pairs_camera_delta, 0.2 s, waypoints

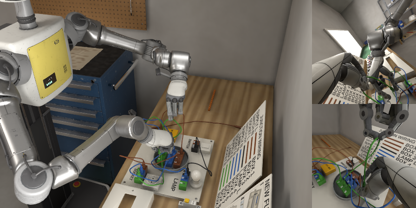R 23 174 1227, 0 58 81, 100 -8 6, 14, tips 15 29 134, 17 72 136, 7 47 80, -11 43 71. L 59 59 1159, -2 97 25, 14 -25 96, 0, tips 19 -46 123, 20 -58 124, 7 -49 67, -11 -47 60. Base. Camera 966, -3 -83 -56

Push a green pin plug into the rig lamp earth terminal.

R: position x=+3 y=+7 z=-18 rotation rx=-0.1 ry=-6.7 rz=-4.1 grip=+1 thumb thumb_x=+0 thumb_y=+0 thumb_z=+0 index index_x=+0 index_y=+0 index_z=+0 middle middle_x=+0 middle_y=+0 middle_z=+0 ring ring_x=+0 ring_y=+0 ring_z=-1 | L: position x=-1 y=+1 z=-2 rotation rx=-0.3 ry=+0.0 rz=-0.1 grip=+1 thumb thumb_x=+2 thumb_y=-16 thumb_z=-7 index index_x=+2 index_y=+14 index_z=-8 middle middle_x=+0 middle_y=+0 middle_z=+0 ring ring_x=+0 ring_y=+0 ring_z=+0 | base forward=+0 left=+0 turn_left=+0.0
